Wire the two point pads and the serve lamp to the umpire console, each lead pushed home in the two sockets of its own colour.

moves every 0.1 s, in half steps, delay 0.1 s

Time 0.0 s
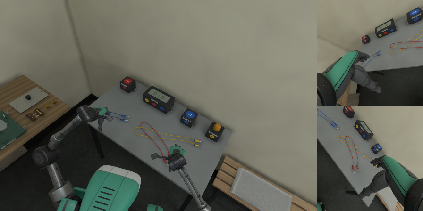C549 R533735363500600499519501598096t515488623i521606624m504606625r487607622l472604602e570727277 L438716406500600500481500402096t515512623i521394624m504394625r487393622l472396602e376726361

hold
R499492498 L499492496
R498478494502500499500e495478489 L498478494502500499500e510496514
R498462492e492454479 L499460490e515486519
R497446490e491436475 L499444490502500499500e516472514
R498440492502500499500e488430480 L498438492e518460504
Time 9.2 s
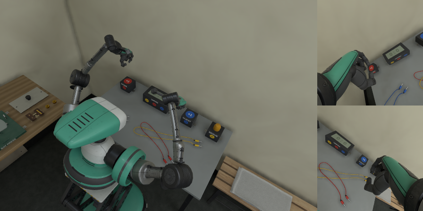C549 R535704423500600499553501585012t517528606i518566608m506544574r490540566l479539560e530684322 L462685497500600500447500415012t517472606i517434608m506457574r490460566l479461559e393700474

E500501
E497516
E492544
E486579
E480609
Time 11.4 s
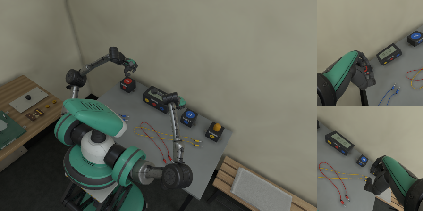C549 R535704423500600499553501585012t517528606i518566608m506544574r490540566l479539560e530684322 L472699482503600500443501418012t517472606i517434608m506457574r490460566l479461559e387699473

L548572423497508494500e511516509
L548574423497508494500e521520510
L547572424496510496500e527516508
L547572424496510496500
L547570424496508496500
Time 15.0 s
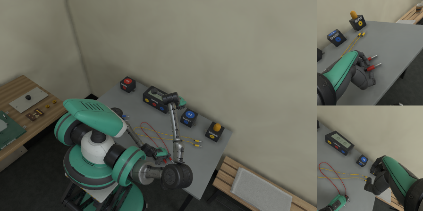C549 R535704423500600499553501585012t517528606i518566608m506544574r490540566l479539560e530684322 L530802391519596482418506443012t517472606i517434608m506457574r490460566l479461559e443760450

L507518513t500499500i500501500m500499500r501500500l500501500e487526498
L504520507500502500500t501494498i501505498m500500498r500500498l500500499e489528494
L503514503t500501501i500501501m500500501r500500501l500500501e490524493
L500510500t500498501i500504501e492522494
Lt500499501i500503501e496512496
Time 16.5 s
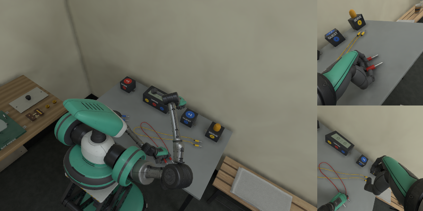C549 R535704423500600499553501585012t517528606i518566608m506544574r490540566l479539560e530684322 L531803393520596482417506445000t518464605i519442607m506456569r490460561l479461555e441766449

L500464500t501490495i502511494m500500497l500500498
L500478500t501492496i502509495m500500497r500499497l500499498
Lm500500497l500499498
hold
hold
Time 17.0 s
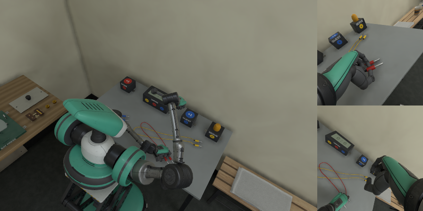C549 R535704423500600499553501585012t517528606i518566608m506544574r490540566l479539560e530684322 L531797393520596482417506445001t518465606i519442608m506456564r490459557l478460552e441764449

L495492515497490503500m500499499r500499499l500499499
L490486532497480506500
L482478556494468508500e493486518
L476476570493458510500r499498499e492464532
L470472587488450511500t501490495i501510494e491442545
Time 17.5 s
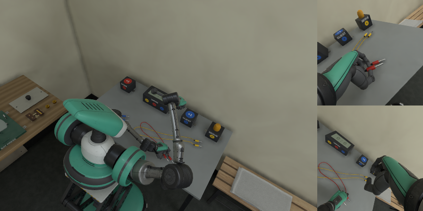C549 R535704423500600499553500585012t517528606i518566608m506544574r490540566l479539560e530684322 L528794401519596482427501432001t518465606i519442608m506455563r490458556l478459551e440761453

L467476596487444512500t502488494i502512493e485432551
L466478603486442511500t502485492i503514491e478428552
L461484604486442511500t502483491i503516490e471434548
L459488604486442508500t503481489i503518488e462460542
L459492604484442507500t503480487i504520486e458490535
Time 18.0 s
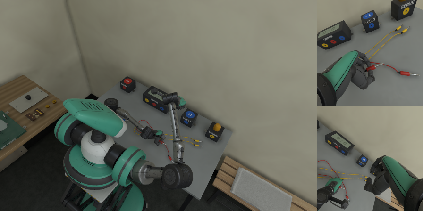C549 R535704423500600499553500585012t517528606i518566608m506544574r490540566l479539560e530684321 L520789425520596479467487406001t518464606i519442607m506455563r490457556l478458551e434746465

L459496604483442505500e456508532
L457500602483442503500e453498532
L457500602484442501500t503481489i504518488e450488532
L459500601483442500500t502486492i503514491m500499499r500499499l500499499e450492529
L457504600483442497500t501490495i502510494m500499498e450506523
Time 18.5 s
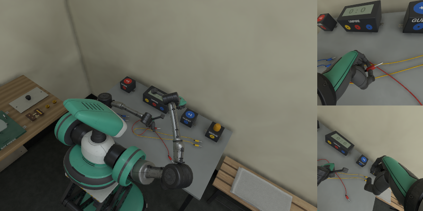C549 R535704423500600499553500585012t517528606i518566608m506544574r490540566l479539560e530684322 L509788451530593478516472405000t518464605i518442607m506455563r490457556l478458551e421746473

L459508601485442495500t501492496i502509495m500499499
L460512603486442494500
L463520600485442493500m500500501
L466532597486442491500t501490495i501510494r500500501l501501501
L473540593487442490500t501489494i501511493
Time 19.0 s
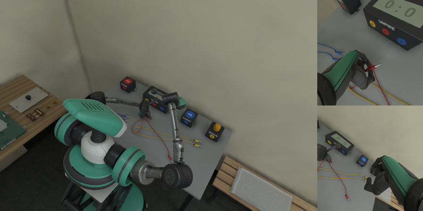C549 R535704423500600499553500585012t517528606i518566608m506544574r490540566l479539560e530684322 L500791477545588484557458430002t518465606i519442608m506454562r490456555l478457550e409751476

L489534580492454491500t502486493i503513492e484512501
L505520562494466491500t502484492i503515491
L511508540499482496500t503482490i504517489
L511502520t502482489i504518488
L508500509t502481488i504519487
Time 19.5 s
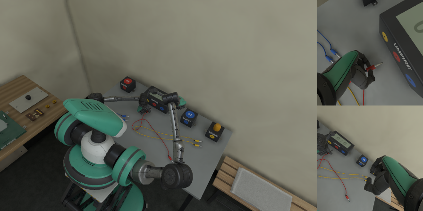C549 R535704423500600499553501585012t517528606i518566608m506544574r490540566l479539560e530684322 L499797493554584494573450453001t518464605i518442607m506454562r490456556l478458551e409752476

L504498504
hold
Lt503483490i504517489
Lt502487493i503514492m500500499r500500499l500499499
Lt501491496i502510495
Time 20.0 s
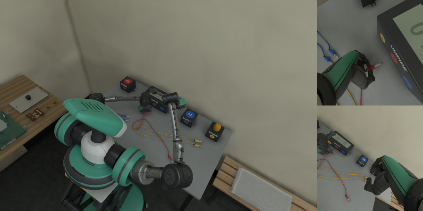C549 R535704423500600499553501585012t517528606i518566608m506544574r490540566l479539560e530684322 L500797494554584494573450453001t518464605i518442607m506454562r490456556l478458551e410752476

Lt501492496i502509495
L501500501m500500501
L503498506l500501501
L506498509
L507496510500502500500
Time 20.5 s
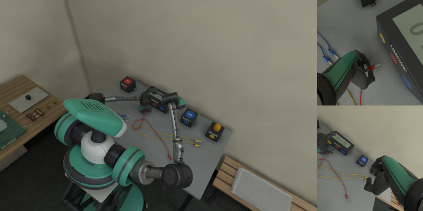C549 R535704423500600499553501585012t517528606i518566608m506544574r490540566l479539560e530684322 L500797495554584494573450453002t519465606i519442608m506454562r490456555l478458550e410752476

L508498509
L508498509
L507498507
L506498509
L506498509499500501500
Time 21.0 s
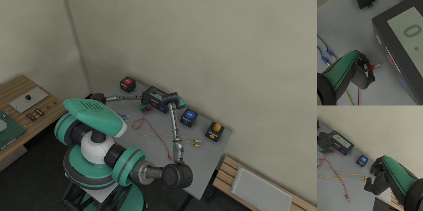C549 R535704423500600499553501585012t517528606i518566608m506544574r490540566l479539560e530684322 L502797497554584494572450452002t519465606i519442608m506454562r490456555l477458551e412751475

L507498510
L507498510
L506498509
L506498509
L506498509
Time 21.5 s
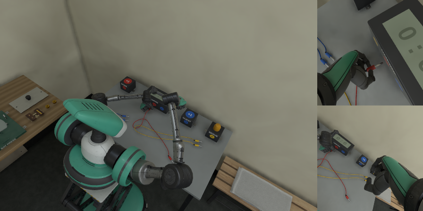C549 R535704423500600499553501585012t517528606i518566608m506544574r490540566l479539560e530684322 L504797499553585493573450452002t519465606i519442608m506454562r490456555l477458551e415751475

L507500510
L507500510
L507498510
L506498509
L506498509
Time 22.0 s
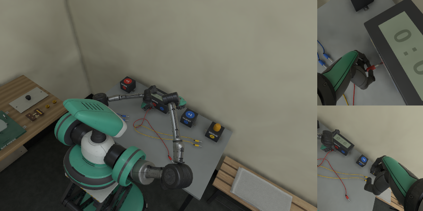C549 R535704423500600499553501585012t517528606i518566608m506544574r490540566l479539560e530684322 L505797502553585493573450452002t519465606i519442608m506454562r490456555l477458551e417750474

L506500509
L507500510
L507500510
L507498510
L508498511t502489495i502512493r500500501l501500500
